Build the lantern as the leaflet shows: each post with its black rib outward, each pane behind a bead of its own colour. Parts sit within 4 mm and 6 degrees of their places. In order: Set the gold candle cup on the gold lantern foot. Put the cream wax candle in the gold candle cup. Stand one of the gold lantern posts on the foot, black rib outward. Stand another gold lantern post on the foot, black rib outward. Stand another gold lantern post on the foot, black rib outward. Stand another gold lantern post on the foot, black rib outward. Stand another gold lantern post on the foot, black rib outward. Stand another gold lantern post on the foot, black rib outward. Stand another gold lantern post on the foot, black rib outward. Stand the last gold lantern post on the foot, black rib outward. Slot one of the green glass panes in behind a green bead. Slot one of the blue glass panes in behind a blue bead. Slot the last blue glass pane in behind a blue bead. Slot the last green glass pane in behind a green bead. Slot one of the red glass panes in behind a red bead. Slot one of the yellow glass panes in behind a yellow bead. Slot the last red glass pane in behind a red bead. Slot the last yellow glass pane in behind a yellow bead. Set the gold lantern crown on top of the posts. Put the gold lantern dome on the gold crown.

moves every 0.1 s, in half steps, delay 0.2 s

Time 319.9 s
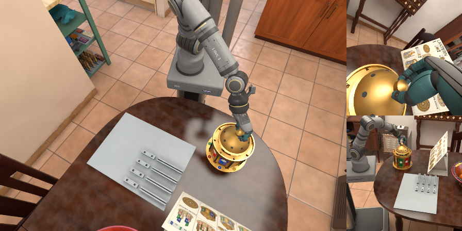C560 R561668322500600500533500406020t513522604i518554605m503556605e507584400

hold
R496498500
hold
hold
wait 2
R498504498
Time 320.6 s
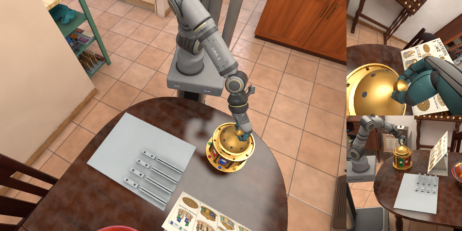C560 R561668322500600500533500406020t513522604i518554605m503556605e507584401

R500512498
R500516498
R500518498
R498516500
R498514500
R498512500
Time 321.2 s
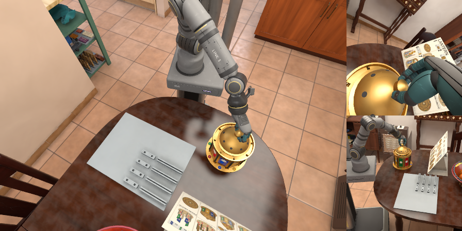C560 R561671322500600500533500406020t513522604i518554605m503556605e507585399

R498510500
R498510500
R500508502
R500506502
R500502502500502500500
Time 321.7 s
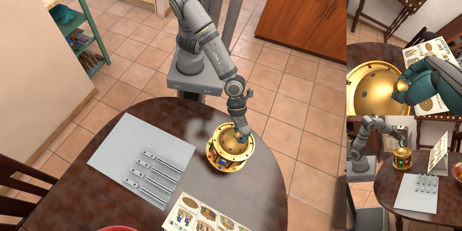C560 R561673322500600500533500406020t513522604i518554605m503556605e508585398

R498500500
hold
hold
hold
Rt500508498i500495499m500497499
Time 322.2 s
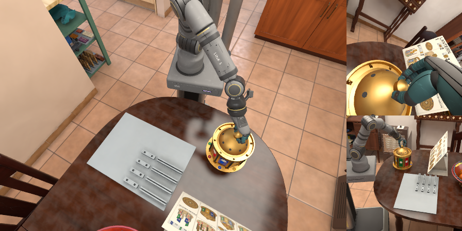C560 R561674322500600500532500405023t513520605i518555605m503556606e509585398

Rt500501500i500499500m500499500
Rt500499500i500501500m500501500
R498500500t500499500i500502500m500502500
Rt500498500i500502500m500502500
Rt500498500i500503500m500503500
Rt500492500i500509500m500508500
Rt500488500i500514500m500513500
Rt500488500i500514500m500513500
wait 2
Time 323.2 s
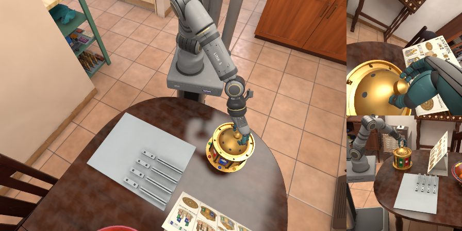C560 R561674322500600500532500405048t513509605i518569605m503570606e509585398

hold
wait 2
R498486500
R498466500
R498436502
R496408504e478486541
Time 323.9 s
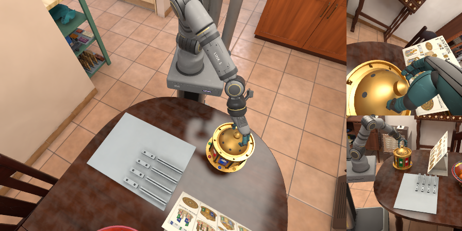C560 R561672322500600500532500405055t513505605i518573605m503573606e508585399

R491390517e475482558
R484388533e470482570
R479404547
R479428551
R482452541
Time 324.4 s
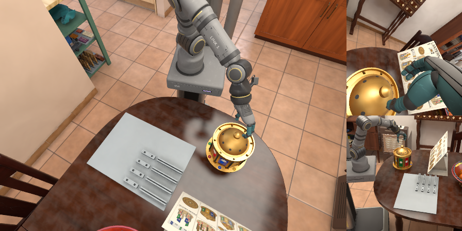C560 R560655325500600500532500405055t513505605i518573605m503573606e505582407

R487472525
R493488512
R496496504
hold
hold
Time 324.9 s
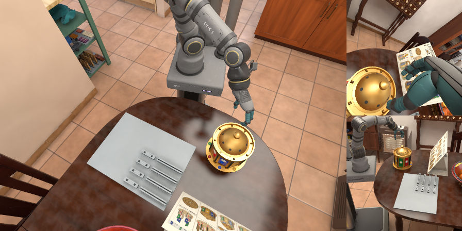C560 R557648332500600500532500405055t513505605i518573605m503573606e499582415

hold
hold
hold
hold
hold
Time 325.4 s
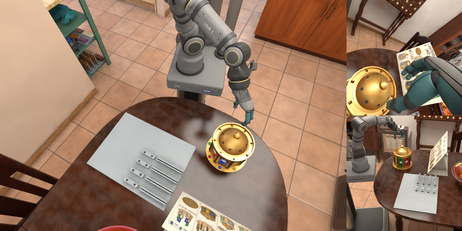C560 R557648332500600500532500405055t513505605i518573605m503573606e499582415

hold
hold
hold
hold
hold
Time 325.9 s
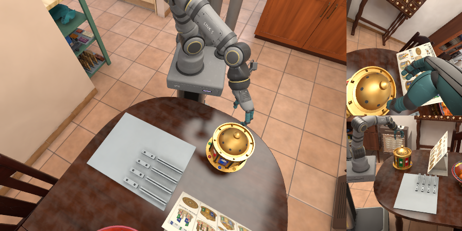C560 R557648332500600500532500405055t513505605i518573605m503573606e499582415

done
